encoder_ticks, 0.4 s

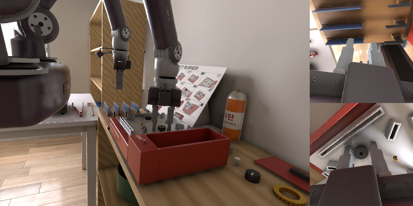R joints -25 22 48 82 0 28 140, 404 -28 71, 0 0 -100, -90 43 0, 34. L joints 21 19 15 122 -1 24 -35, 349 301 151, -1 0 -100, -26 -97 0, 30. Torso joints 724. Base. Camera 158 -492 262, 41 88 -22, 91 -41 7
1765,2293,2598,2979,2053,2371,3640,34,2286,2266,2217,3441,2037,2319,1651,30,724,0,0,2048

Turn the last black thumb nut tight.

1767,2293,2594,2983,2056,2369,3040,34,2287,2266,2217,3441,2038,2319,1651,30,724,0,0,2048
